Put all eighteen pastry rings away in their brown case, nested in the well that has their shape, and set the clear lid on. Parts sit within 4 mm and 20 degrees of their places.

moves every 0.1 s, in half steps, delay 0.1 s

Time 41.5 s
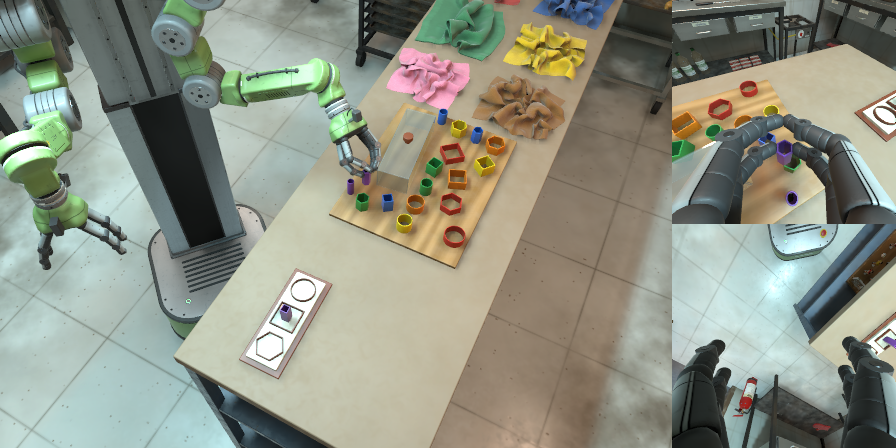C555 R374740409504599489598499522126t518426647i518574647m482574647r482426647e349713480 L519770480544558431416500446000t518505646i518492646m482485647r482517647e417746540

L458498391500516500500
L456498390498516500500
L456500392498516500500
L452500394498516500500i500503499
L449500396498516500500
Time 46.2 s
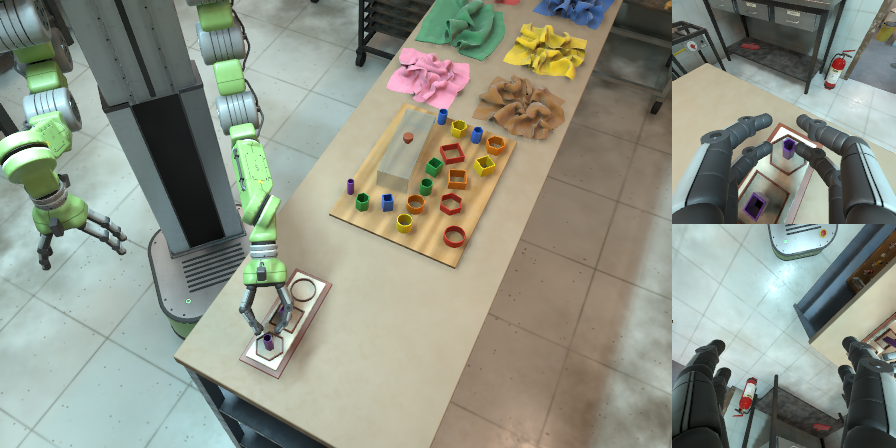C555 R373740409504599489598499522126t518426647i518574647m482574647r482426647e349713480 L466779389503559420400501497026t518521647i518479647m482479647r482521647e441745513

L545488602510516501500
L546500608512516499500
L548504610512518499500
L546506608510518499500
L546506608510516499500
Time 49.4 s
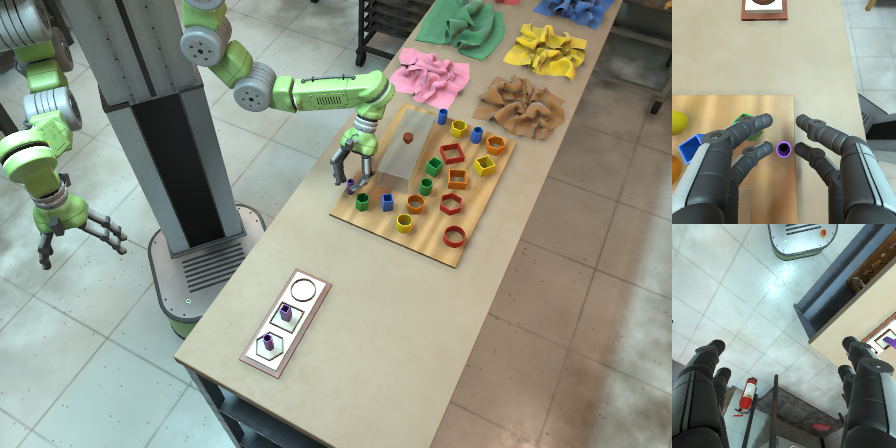C555 R374740409504599489598499522126t518426647i518574647m482574647r482426647e349713480 L508793493472584453414500551021t518518647i518481647m482482647r482519647e450745534

Lt500495500i500505500m500506500r500495500
Lt500495500i500505500m500506500r500495500
Lt500495500i500505500m500501499r500499500
Lt500495500i500505500r500500499
Lt500495500i500505500
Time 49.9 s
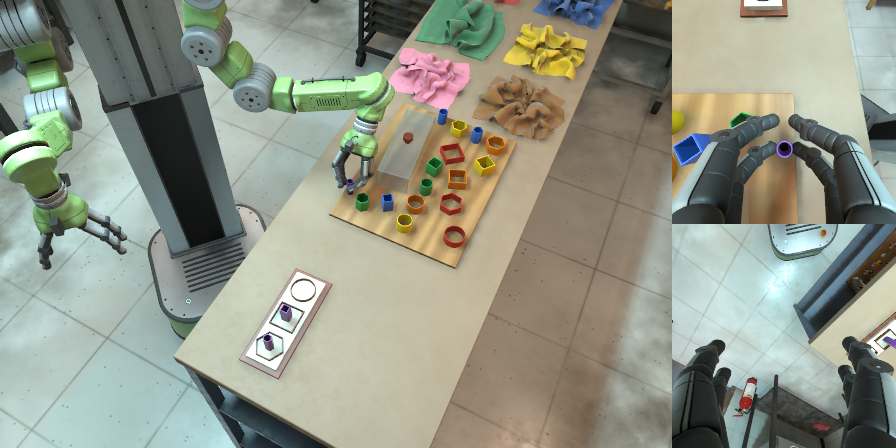C555 R374740409504599489598499522126t518426647i518574647m482574647r482426647e349713480 L508793493472584453414500550006t518511647i518488647m482484647r482517647e449745534

Lt500495500i500505500
Lt500495500i500506500
L498496500t500499499i500503499m500504499r500496499
L495480493t500496497i500507496m500509497r500491497
L490464481t500497498i500505497m500507498r500492498
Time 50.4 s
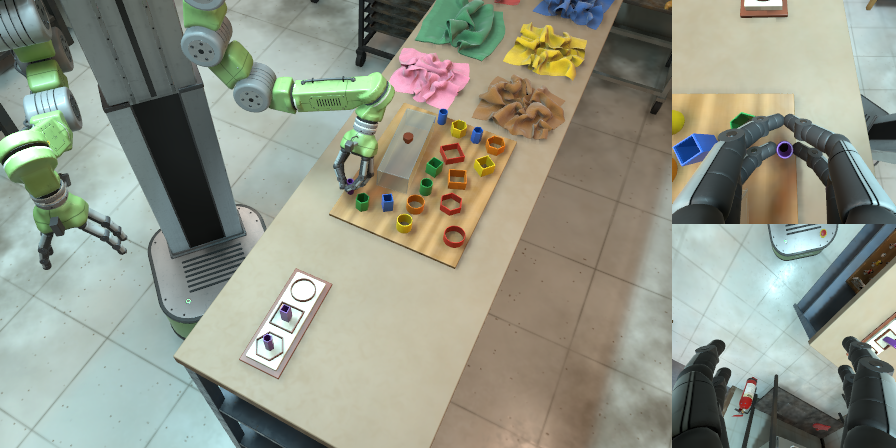C555 R374740409504599489598499522126t518426647i518574647m482574647r482426647e349713480 L508792492472584453414500550000t518506646i518493646m482485647r482517647e449745534

L479460451t500498499i500503498m500505498r500495498
L468464424
L460472407
L459476401
L459480399
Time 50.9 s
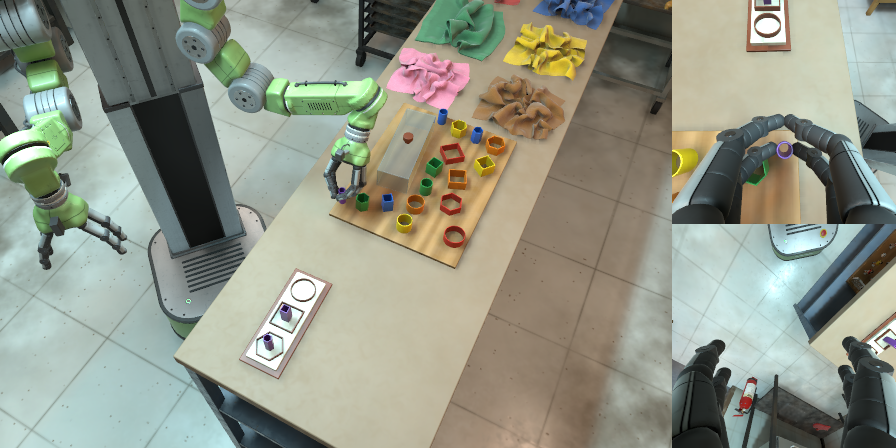C555 R374740409504599489598499522126t518426647i518574647m482574647r482426647e349713480 L501784473472584454414500551000t518506646i518493646m482485646r482517646e447743531

Re500498500 L459480399e504506478
L459482399
L459482399
L459482399
L457482397
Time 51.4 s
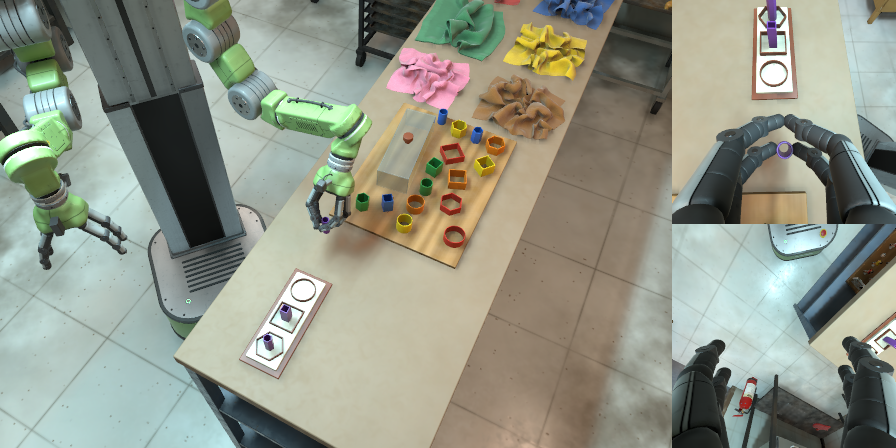C555 R374740409504599489598499522126t518426647i518574647m482574647r482426647e349713480 L490780446472584454414499551000t518506646i518493646m482485646r482517646e450743523

L459482397
L459482399
L462486407
L467490418
L475498439
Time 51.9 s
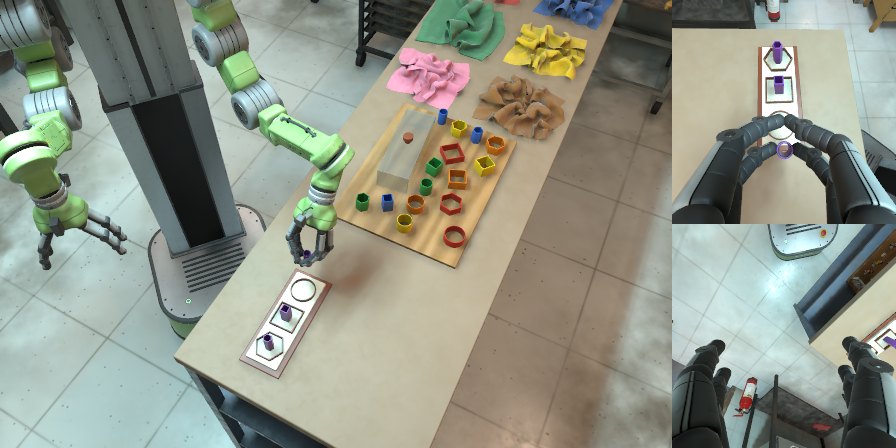C555 R374740409504599489598499522126t518426647i518574647m482574647r482426647e349713480 L481776421472584454414499551000t518506646i518493646m482485646r482517646e453740511

L484504460
L492506481
L496504496
L500502502
L500500502
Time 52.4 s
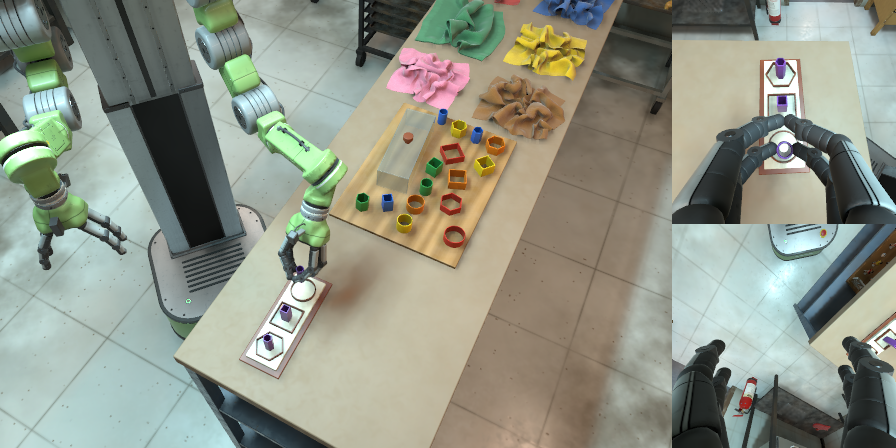C555 R374740409504599489598499522126t518426647i518574647m482574647r482426647e349713480 L479778416472584453414500550000t518506646i518493646m482485646r482517646e453739508

hold
hold
L500514502
L500530502
L500538502
L500538502
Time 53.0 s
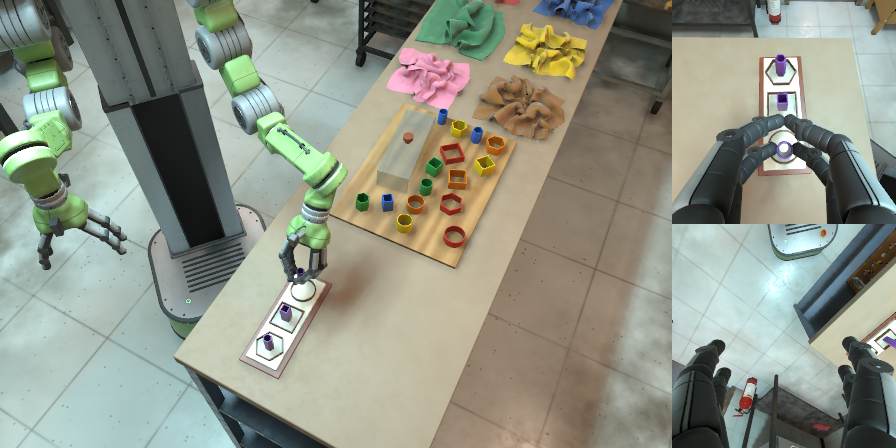C555 R374740409504599489598499522126t518426647i518574647m482574647r482426647e349713480 L479782416472584453414500551000t518506646i518493646m482485646r482517646e453740508

L500538502
L500536502
L498526502
L498518504
L498510502
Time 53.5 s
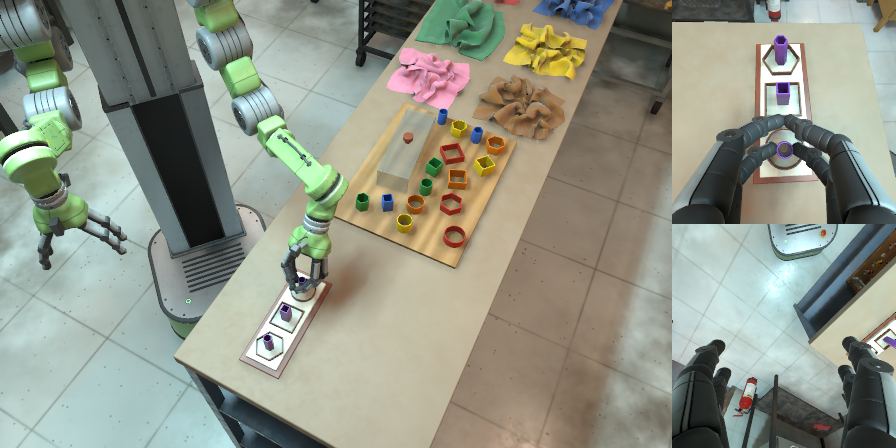C555 R374740409504599489598499522126t518426647i518574647m482574647r482426647e349713480 L479791416472584453414500551000t518506646i518493646m482485646r482517646e453742509

L500508502
Lt500502500i500499499m500502499r500497499
Lt500509501i500491501m500497500r500501500
Lt500514501i500487501m500494501r500504501
Li500488501m500494500r500504500
